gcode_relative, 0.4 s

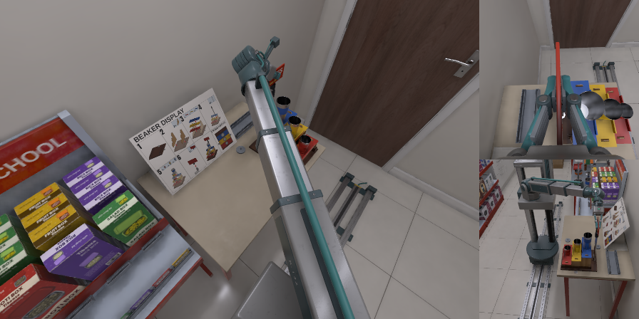R 684 585 1166, 82 -2 -58, -2 -100 0, 4. Base. Camera 12 217 1638, 45 37 -81, 64 -77 0

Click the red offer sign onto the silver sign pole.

G91 G1 X0.5 Y0.0 Z-2.8 A-0.3 B-0.2 C0.0 S27.8
